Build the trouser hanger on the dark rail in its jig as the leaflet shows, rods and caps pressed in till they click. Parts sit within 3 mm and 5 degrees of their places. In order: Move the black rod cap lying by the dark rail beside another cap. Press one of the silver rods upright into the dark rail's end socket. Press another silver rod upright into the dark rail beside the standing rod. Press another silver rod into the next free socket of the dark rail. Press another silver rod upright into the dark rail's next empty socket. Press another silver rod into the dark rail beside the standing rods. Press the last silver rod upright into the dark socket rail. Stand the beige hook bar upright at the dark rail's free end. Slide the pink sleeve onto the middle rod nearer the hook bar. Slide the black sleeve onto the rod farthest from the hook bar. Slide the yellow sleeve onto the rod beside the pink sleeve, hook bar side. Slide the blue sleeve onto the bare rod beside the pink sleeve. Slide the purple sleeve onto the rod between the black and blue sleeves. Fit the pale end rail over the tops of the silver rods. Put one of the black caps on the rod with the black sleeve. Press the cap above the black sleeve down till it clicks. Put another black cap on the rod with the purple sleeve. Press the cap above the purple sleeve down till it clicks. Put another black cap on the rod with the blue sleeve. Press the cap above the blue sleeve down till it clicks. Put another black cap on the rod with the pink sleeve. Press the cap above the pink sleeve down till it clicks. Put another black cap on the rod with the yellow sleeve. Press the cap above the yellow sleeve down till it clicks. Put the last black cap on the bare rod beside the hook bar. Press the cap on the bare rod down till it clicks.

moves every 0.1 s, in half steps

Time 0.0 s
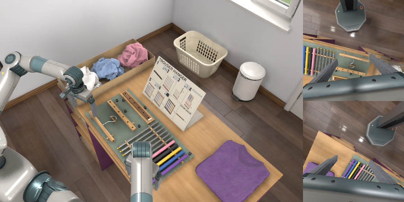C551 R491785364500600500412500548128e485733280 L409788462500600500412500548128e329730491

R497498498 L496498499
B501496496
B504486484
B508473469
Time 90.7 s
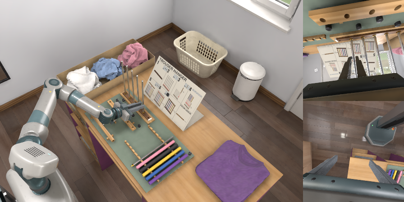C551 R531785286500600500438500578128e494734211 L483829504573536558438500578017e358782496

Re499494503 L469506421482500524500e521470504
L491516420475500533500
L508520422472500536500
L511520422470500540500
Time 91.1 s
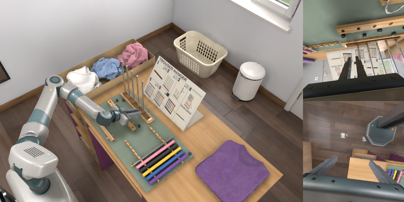C551 R531784286500600500438500578128e493733211 L480830493567551554437500578017e364777497

L511520422470500540500
L510518421469500538500e588454494
Re502502499 L510518421469500538500e589458491
L510516421469500538500
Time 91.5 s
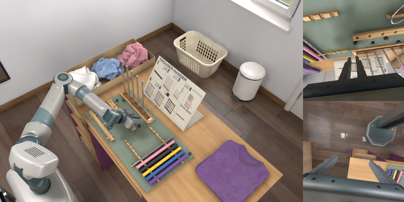C551 R531785286500600500438500578128e493733211 L483834480553573543437500578017e378770496

L510516421469500538500
L508516422469500538500
L507516420469500538500
L507514420469500538500
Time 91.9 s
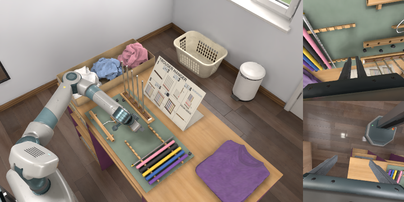C551 R531785286500600500438500578128e493733211 L485837467535589529437500578017e392766493

L507512420469500538500
L507512420469500538500
Re504500502 L509510419469500538500e585500463
L507510420469500538500e587506462
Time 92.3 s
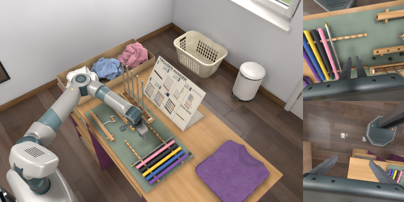C551 R531785285500600500438500578128e493733211 L487840451511599509437500578017e406766488

L507508420469500538500e585508459
L507508420469500538500e583518455
L507510420471500537500
L508512424471500535500
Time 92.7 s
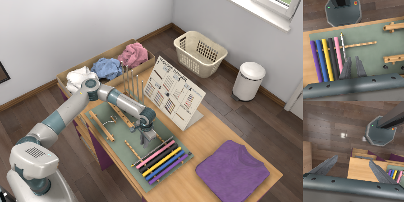C551 R531785285500600500438500578128e493733211 L489842438488599492437499578017e420768481

L507524436476500530500
L505536451481500523500
L499532470487500514500
hold
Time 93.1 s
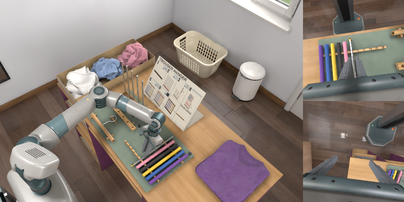C551 R531785285500600500438500578128e493733211 L490847429474594479437500578017e429774475

hold
hold
hold
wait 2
L498514501
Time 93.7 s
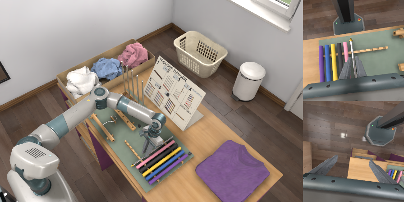C551 R531785285500600500438500578128e493733211 L490847428473594478437500578017e429775474

L498528501
L497540499
L497540499
L497528499
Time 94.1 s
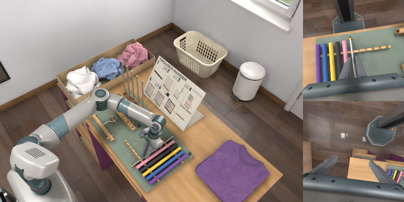C551 R531785286500600500438500578128e493733211 L490853428473594478437500578017e429778474

hold
hold
hold
L497500499500500500483
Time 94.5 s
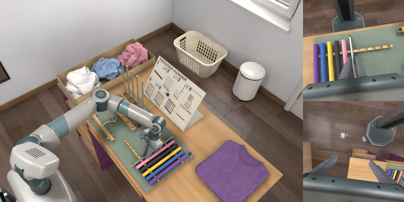C551 R531785285500600500438500578128e493733211 L490855428473594479437500578017e429780474

hold
L497500502
hold
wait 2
L498472508502500496500
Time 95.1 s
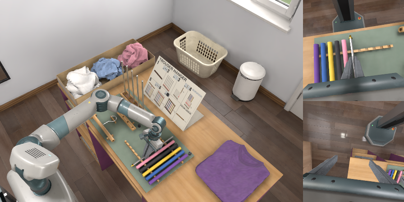C551 R531785285500600500438500578128e493733211 L490855428473594478437500578008e429780474

L498446517507500492500
L501432538515500482500
L503440554522500474500
L504454567527500466500e448450539
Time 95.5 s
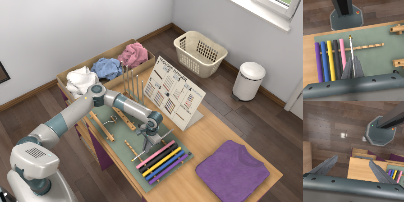C551 R531785286500600500437500578128e493733211 L491846435483598487437499578008e425773477

L504462571528500464500e444452539
L506464575529500463500
L506466575529500463500
L506466575529500463500
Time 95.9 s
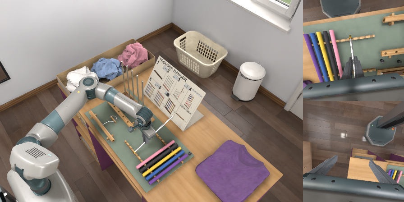C551 R531785286500600500438500578128e493733211 L492840447505600504437500578008e415766484

L506464575529500463500
L505466573529500463500
L506466572529500463500
L505466573529500463500
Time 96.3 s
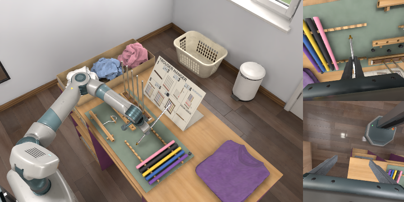C551 R531785286500600500438500578128e493734211 L493835459526594521437500578008e405763489

L505466573529500463500
L505468573529500463500e440504520
L504470571529500463500e440506520
L502470572529500463500
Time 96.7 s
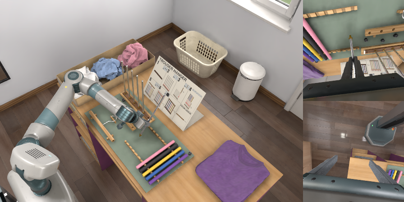C551 R531785285500600500437500578128e493734211 L494830472545582536437500578008e394763493

L504468571529500463500
L502472572529500463500
L502472572531500462500
L501472571531500462500
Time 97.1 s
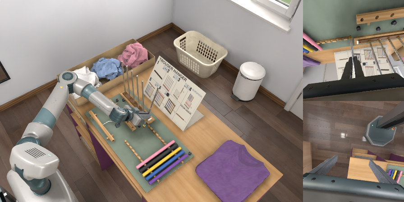C551 R531785286500600500438500578128e493734211 L495825484560563549437500578008e384768495

L500474569531500462500e443544509
L499476567529500463500e448544506
L499480563527500466500e458540503
L499502547520500475500
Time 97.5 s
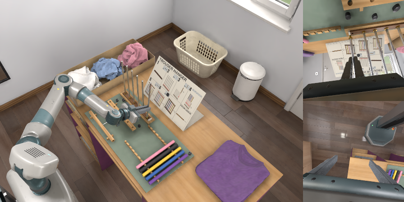C551 R531785286500600500438500578128e493734211 L495822495571541557437500578008e376775496

L498518529513500483500
L498524513
hold
hold
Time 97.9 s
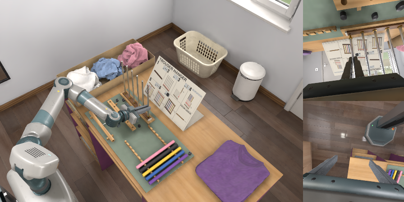C551 R531785286500600500438500578128e493734211 L496825498573535559437500578008e373780496

L497498499
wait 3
L497500499
L497502499
L497506499
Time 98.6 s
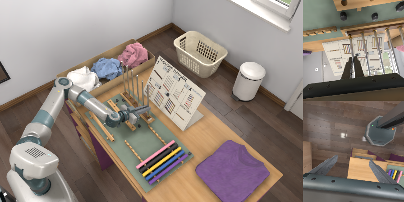C551 R531785286500600500438500578128e493734211 L495826498573535559437500578008e373780496

L497510499
L497514499
L497518499
L497522499
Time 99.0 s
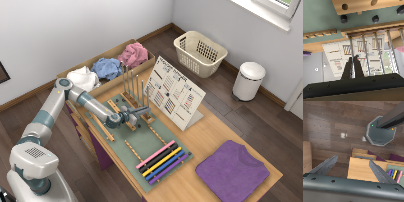C551 R531785286500600500438500578128e493734211 L495828498573534559437500578008e373782496

L497526499498500501500
L497528499497500502500e506506499
L497530499
L497532499496500505500
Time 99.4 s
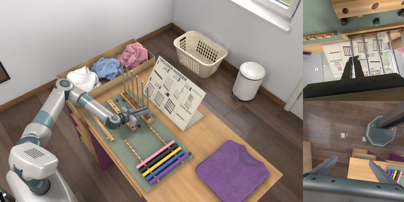C551 R530784285500600500438500578128e493734211 L495830498573534559437500578009e374783496

L497528499
L497518499496502505500
L497506499497502502500
L497496499
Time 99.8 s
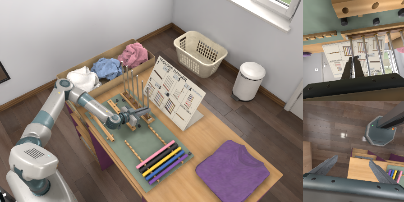C551 R531785285500600500438500578128e494734211 L496830498573534559437500578008e374783496

L497490499498502501500
L497488499
L496488498
hold
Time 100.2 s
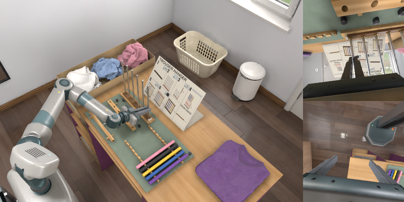C551 R531784286500600500438500578128e493734211 L496829498573535559437501578008e373782496

hold
hold
L496498498
L496500498500500500510
L496502498501500502509
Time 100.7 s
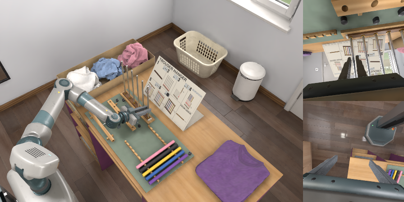C551 R531784286500600500438500578128e493734211 L496829498573534559437501578019e373783496

hold
hold
L498500501500500500500
hold
hold
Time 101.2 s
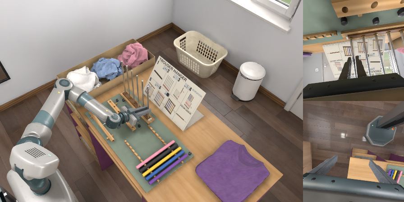C551 R531785286500600500438500578128e493734211 L495829498573535559437500578017e373783496

L481496488
L465494474500500500515e483496503
L441494460501504506500e462490506
L427496456501510513500e448476506
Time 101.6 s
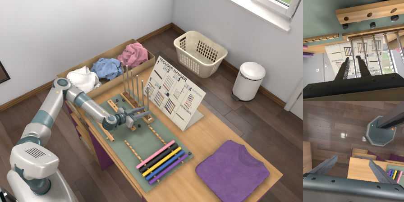C551 R531785286500600500438500578128e493734211 L491829494573535558438500578032e371782496

L428502467501518522500e435464507
L436506481501524530500
L443512493499528535500
L447512496498528538500
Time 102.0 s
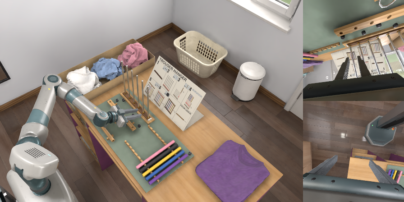C551 R531785286500600500438500578128e493734211 L479830490573548548451489586032e359775497

L448512497499530539500
L447512496501530538500
L448512497500530537500
L446512498500528537500
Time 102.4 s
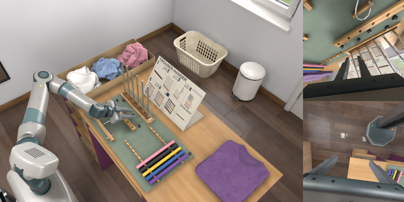C551 R531785286500600500438500578128e493734211 L471832489569562537467481592032e350767496

L446512498498528538500e471446493
L445510497498528538500e480444493
L445510497500530537500
L443510498501530538500
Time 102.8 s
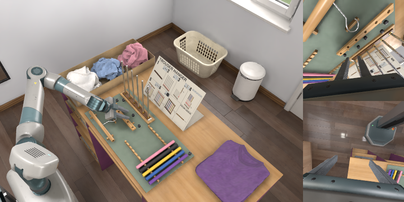C551 R531784286500600500438500578128e494734211 L463834489559576527488476596032e345758495

L443510498501530538500
L444510499499528539500e496476498
L443510498499528539500e497488499
L442510499501530538500e502488499
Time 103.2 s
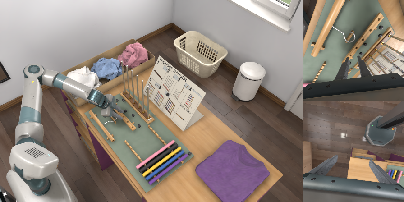C551 R531785286500600500438500578128e494734211 L452837489543589517512476596032e343754494

L442508499501530538500
L441506501501530538500
L440506500499530539500
L440506500498528538500
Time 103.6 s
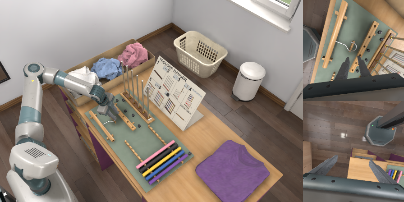C551 R531784286500600500438500578128e494734211 L443838489525596511534481592032e344751494

L441506501500528537500e522492502
L441506501501528538500e521500504
L439506502501530538500
L439506502501530538500
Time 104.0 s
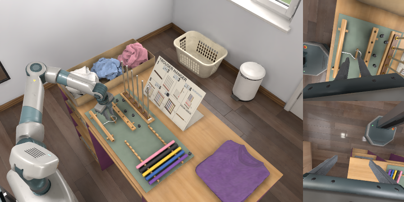C551 R531784286500600500438500578128e494734211 L433839489505600508552490585032e347750495

L440504504501530538500
L440504504501528538500
L440502504501528538500
L441502506501528538500e534500504
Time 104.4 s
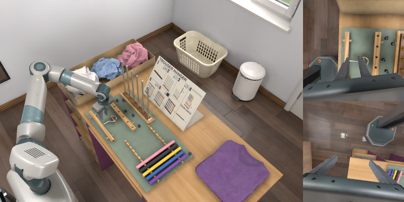C551 R531785286500600500438500578128e494734211 L423840490484598510566503575032e352748495

L441504506500528537500e532514505
L443508505500528537500
L450522505501524530500
L464534505501518522500
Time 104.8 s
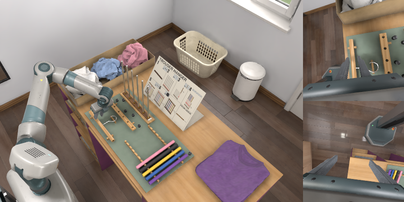C551 R531784286500600500438500578128e494734211 L414842491467594513575517564032e357750496

L478530501501510513500
hold
hold
L497500499
hold
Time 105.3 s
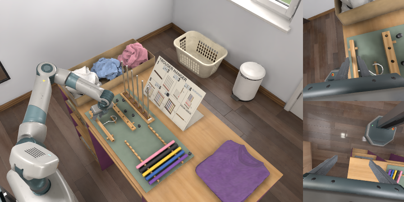C551 R531784286500600500438500578128e494734211 L412845491464592515576520562032e359752496

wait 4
L499500498
hold
hold
L496508500
L490518503
L486530503
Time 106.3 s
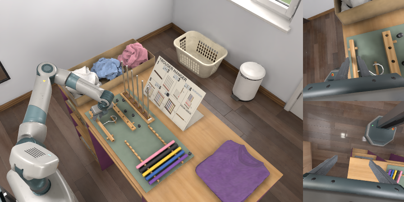C551 R531785286500600500438500578128e494734211 L412847491464592515576520562032e359753496

L484534504
L487532505
L487528505
L490518503e498516501
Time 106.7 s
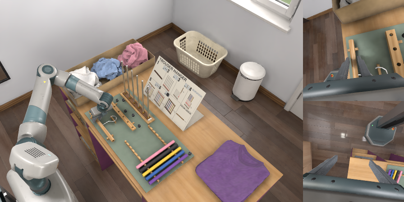C551 R531784286500600500438500578128e494734211 L410852492464592514576520562032e358755496

Le498514501
L497502499500502500500
hold
hold
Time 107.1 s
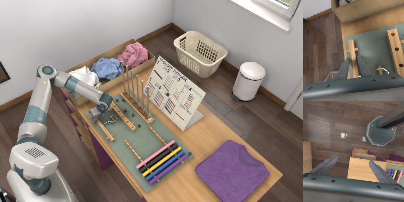C551 R531784286500600500438500578128e494734211 L409854492464592515576521561032e357757497

L497498499500500500468
hold
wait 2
L500498500
hold
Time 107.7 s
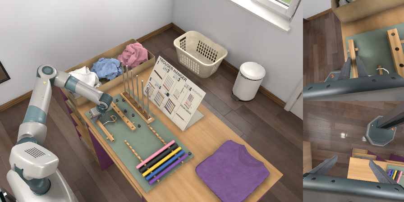C551 R531784286500600500438500578128e494734211 L409854492463592515576521561021e357757497

hold
hold
L502470499501498497500
L509442500501494493500
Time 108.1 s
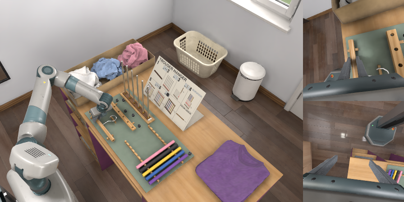C551 R531785286500600500438500578128e494734211 L410853492463592515576521561021e357757497

L527420499503486485500
L542416497504478475500
L554420497506472469500
L559426499505468465500
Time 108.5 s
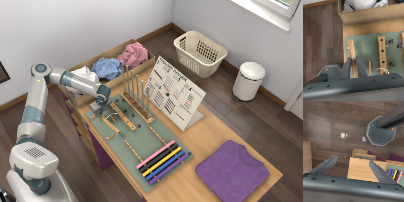C551 R531784286500600500438500578128e494734211 L417838492475596513570508571021e353752496

L562430499505468465500e478476494
L562430499504468463500e480476493
L562430499504468463500e484474493
L562428499504468463500e483478494
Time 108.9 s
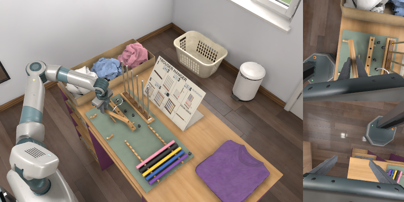C551 R531785286500600500438500578128e494734211 L426828492491599513557494582021e349748494

L563428501507468464500e488482495
L561430502507468464500
L561428502507468464500
L560428500504470463500
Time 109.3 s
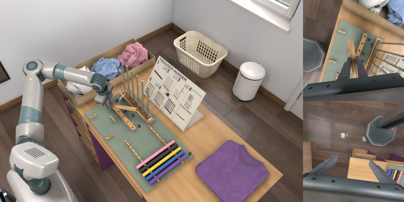C551 R531784286500600500438500578128e494734211 L438815493511598518535479591021e347745494

L560426500504470463500
L559426503504470463500
L559428503507468464500
L559428503507468464500e510480497
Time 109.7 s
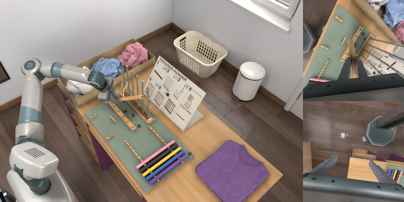C551 R531784286500600500438500578128e494734211 L449803493527593525513471595021e347743493

L559430503507468464500e511476496
L559428503506470462500
L558430504504470463500
L558430504506470462500
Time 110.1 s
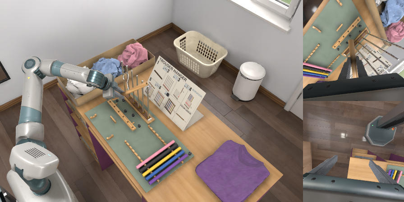C551 R531785286500600500438500578128e494734211 L459792494541585534489468594021e349739492

L558432504505468465500
L558432504507468464500
L558432504507468464500
L556432505506470462500e541478495
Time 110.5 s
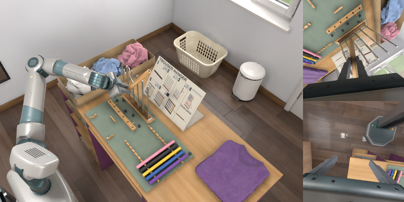C551 R531785286500600500438500578128e494734211 L468782495548575544468468589021e354736492

L553434504506470462500
L553434504506470462500
L551436505507468464500
L553436504507468464500
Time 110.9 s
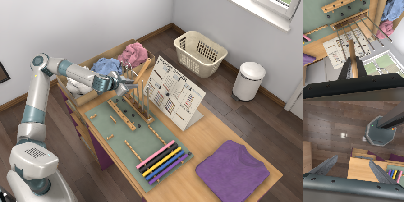C551 R531784286500600500438500578128e494734211 L478770496554561558444475579021e362733491

L552434507507468464500
L551434505507468464500e571478487
L550434506507468464500e573474484
L549436505507470464500
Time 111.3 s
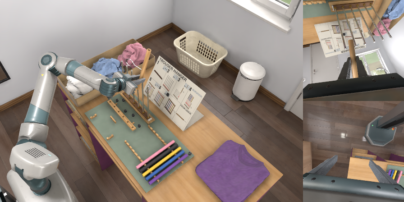C551 R531785286500600500438500578128e493734211 L488759497553547570426486566021e374729489

L548438503505470465500
L543446503506472467500
L531474503504478475500
L518504504505486484500
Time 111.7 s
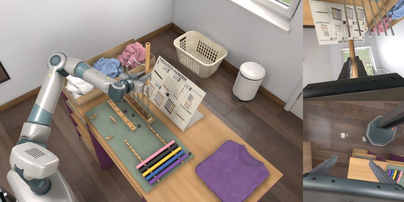C551 R531785285500600500438500578128e493734211 L495752498549536579416498554021e386727486

L506516503
hold
L496504500499500498500
hold
